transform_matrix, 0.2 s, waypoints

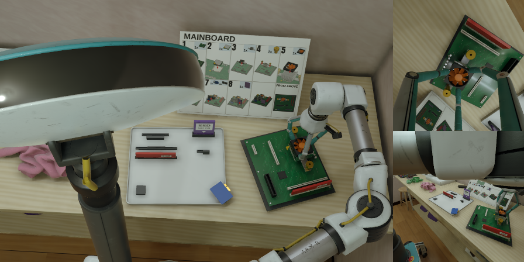R 631 -410 81, 0 0 -100, -44 90 0, 59, tips 0 -33 198, 33 18 199, -32 18 199. Base. Camera -144 -150 1472, 48 6 -88, 17 -99 3
matrix: -0.899 -0.439 0.001 0.631 -0.439 0.899 0.003 -0.410 -0.003 0.002 -1.000 0.081; gripper: 0.059; thumb: 0.000 -0.033 0.198; index: 0.033 0.018 0.199; middle: -0.032 0.018 0.199
base: 0.000 0.000 0.000

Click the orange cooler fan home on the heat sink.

matrix: -0.899 -0.439 0.000 0.631 -0.439 0.899 0.003 -0.410 -0.002 0.003 -1.000 0.077; gripper: 0.044; thumb: 0.000 -0.013 0.193; index: 0.005 0.003 0.191; middle: -0.004 0.003 0.191
